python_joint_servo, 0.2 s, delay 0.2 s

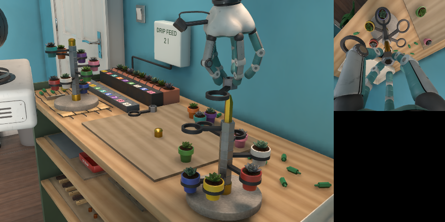R joints 18 15 107 6 50 -34, 568 -140 310, 15 3 -99, 96 23 15, 54, tips 0 -35 147, 20 -5 152, 21 29 146, -20 28 147, -20 -5 152. Torso joints 804. Camera 160 -844 504, 33 89 -33, 94 -35 0
arm.servo_j([0.309, 0.263, 1.870, 0.103, 0.876, -0.602])
arm.gripper.move(0.054)
arm.move_thumb(0.000, -0.035, 0.147)
arm.move_index(0.020, -0.005, 0.152)
arm.move_middle(0.021, 0.029, 0.146)
arm.move_ring(-0.020, 0.028, 0.147)
arm.move_little(-0.020, -0.005, 0.152)
torso.move(0.804)

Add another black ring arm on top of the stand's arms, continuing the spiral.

arm.servo_j([0.307, 0.283, 1.875, 0.103, 0.852, -0.602])
arm.move_index(0.004, -0.003, 0.145)
arm.move_middle(0.021, 0.028, 0.146)
arm.move_little(-0.004, -0.003, 0.145)
